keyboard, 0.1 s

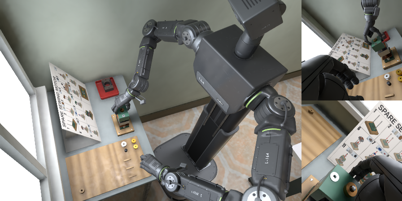R -73 1066 637, 0 100 0, -93 -1 -36, 51, tips 14 8 105, 20 72 106, 5 72 105, -9 36 47, -18 35 42. L 61 963 319, -21 96 20, 69 29 -66, 19, tips 13 -23 105, 20 -55 106, 6 -55 105, -8 -34 55, -18 -33 50. Base. Camera 1220, 6 83 55, 100 -8 0

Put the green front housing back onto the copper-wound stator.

R> x15
